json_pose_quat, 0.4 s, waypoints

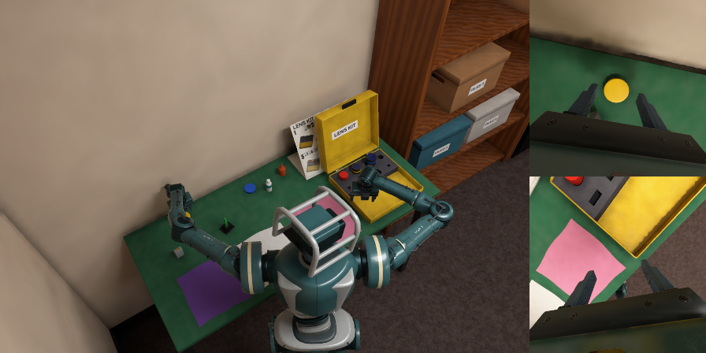R 458 -254 184, 20 -2 -98, -10 -100 0, 80. L 538 576 50, 17 9 -98, 49 -87 0, 69. Base. Camera -703 86 1764, 64 4 -77, -2 -100 -7
{"right": {"position": [0.458, -0.254, 0.184], "rotation": [0.007, 0.994, -0.049, 0.101], "gripper": 0.080}, "left": {"position": [0.538, 0.576, 0.050], "rotation": [0.022, -0.963, -0.250, -0.094], "gripper": 0.069}, "base": [0.000, 0.000, 0.000]}

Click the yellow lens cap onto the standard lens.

{"left": {"position": [0.538, 0.577, 0.036], "rotation": [0.025, -0.964, -0.248, -0.094], "gripper": 0.066}}
